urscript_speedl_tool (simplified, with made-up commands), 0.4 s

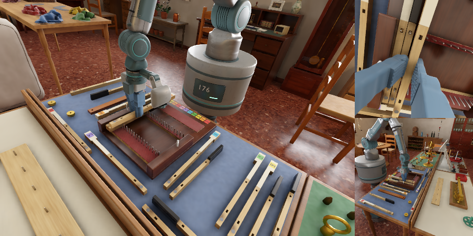R -109 408 552, 2 100 -2, 75 -3 -66, 12. Base. Camera 1196, 6 60 80, 100 -10 0

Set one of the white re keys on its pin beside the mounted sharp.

speedl(in_tool([0.000, -0.001, 0.031, 0.00, 0.00, 0.00]), a=5)
rq_move(255)
set_base([0.000, 0.000, 0.000])
